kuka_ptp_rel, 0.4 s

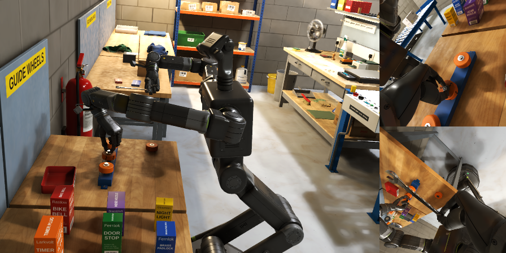R joints 56 100 -44 105 -30 86 -82, 337 -333 225, -1 100 0, 0 0 -100, 0, tips 16 39 123, 17 50 125, 6 45 63, -10 43 56, -22 42 51. L joints 107 1 -108 57 120 -115 -161, 490 55 80, 0 0 -100, 81 -58 0, 4, tips 15 -34 124, 15 -61 125, 6 -44 74, -10 -41 66, -21 -39 60. Torso joints 214. Base. Camera 372 1543 782, -12 -92 -36, -99 10 10

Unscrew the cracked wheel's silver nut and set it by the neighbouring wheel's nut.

R: PTP_REL {A1 -0.01, A2 -0.09, A3 0.05, A4 -0.04, A5 -0.06, A6 0.02, A7 0.07}
L: PTP_REL {A1 -0.79, A2 0.95, A3 0.32, A4 -2.67, A5 4.56, A6 1.21, A7 8.85}
L: GRIP(0.0)
L: SET_thumb({thumb_x 1.1, thumb_y -5.7, thumb_z -1.6})
L: SET_index({index_x 1.2, index_y 5.6, index_z -1.4})
L: SET_middle({middle_x 0.1, middle_y 0.1, middle_z -2.1})
L: SET_ring({ring_x 0.0, ring_y -0.1, ring_z -1.5})
L: SET_little({little_x -0.5, little_y -0.6, little_z -1.3})
